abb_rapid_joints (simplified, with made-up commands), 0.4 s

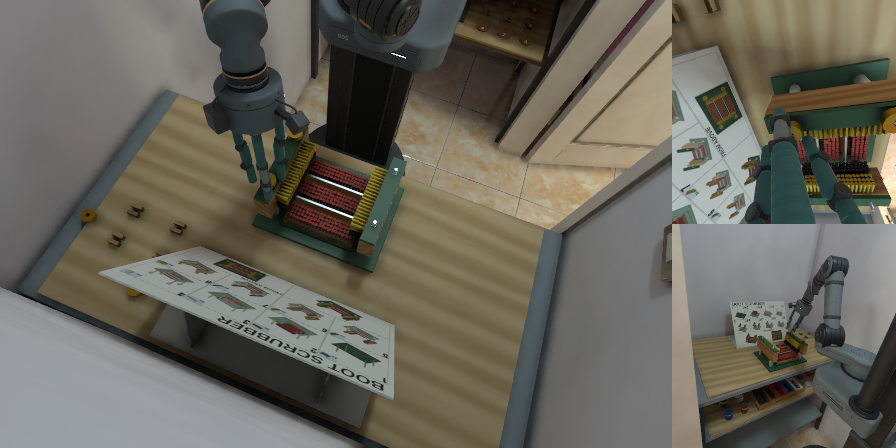R joints -25 50 16 112 6 53 7, 558 -18 162, 23 17 -96, -83 -48 -28, 46. Torso joints 758. Base. Camera 887 208 838, -40 -11 -91, -37 93 5
MoveAbsJ [-25.0,50.0,16.0,112.4,6.5,53.0,6.7], v10, fine, tool0;
g_MoveTo 45.7;
Set_torso [758.4];
Set_base [0.0,0.0,0.0];

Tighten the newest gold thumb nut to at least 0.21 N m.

MoveAbsJ [-25.1,41.4,21.3,101.9,-13.8,64.1,13.7], v150, fine, tool0;
